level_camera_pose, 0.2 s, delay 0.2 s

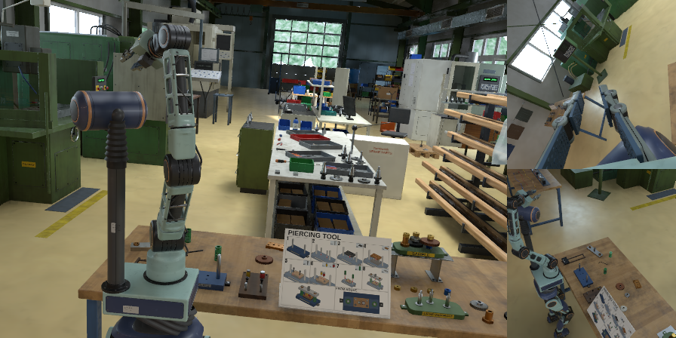R -381 33 1453, -61 27 75, 72 58 38, 30. Base. Camera 906, 2 23 97, 100 -8 0
R405508613439527575572558538030 B500500500

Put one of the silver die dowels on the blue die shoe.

R423517630445541573576560524029
